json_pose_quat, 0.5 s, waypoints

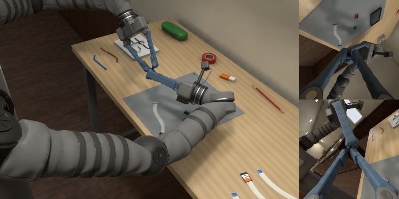R 543 69 139, -50 86 2, 69 41 -59, 8. L 553 100 153, 15 -72 -68, 72 -39 57, 13. Camera 110 -704 799, 36 66 -66, 89 -46 3
{"right": {"position": [0.543, 0.069, 0.139], "rotation": [0.698, -0.521, -0.469, -0.147], "gripper": 0.008}, "left": {"position": [0.553, 0.100, 0.153], "rotation": [0.388, 0.830, 0.391, -0.092], "gripper": 0.013}}

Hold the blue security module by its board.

{"right": {"position": [0.543, 0.067, 0.136], "rotation": [0.698, -0.520, -0.470, -0.148], "gripper": 0.026}, "left": {"position": [0.552, 0.098, 0.152], "rotation": [0.388, 0.830, 0.390, -0.093], "gripper": 0.009}}
